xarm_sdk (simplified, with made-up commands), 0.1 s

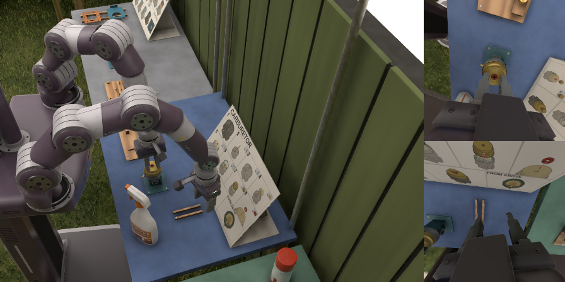R 491 -149 126, -1 0 -100, 48 -88 0, 54. L 333 29 110, 1 -1 -100, 97 25 1, 25. Base. Camera 376 -925 1292, 11 66 -75, 99 -13 3
right.set_servo_cartesian([490.6, -149.5, 126.0, -179.9, 0.5, 28.4])
right.set_gripper_position(484)
left.set_servo_cartesian([333.1, 29.0, 109.6, 179.5, 0.6, 104.2])
left.set_gripper_position(222)
base.move(0.0, 0.0, 0.0)

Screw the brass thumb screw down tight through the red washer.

left.set_servo_cartesian([332.8, 29.1, 117.8, 179.4, 0.7, 104.2])
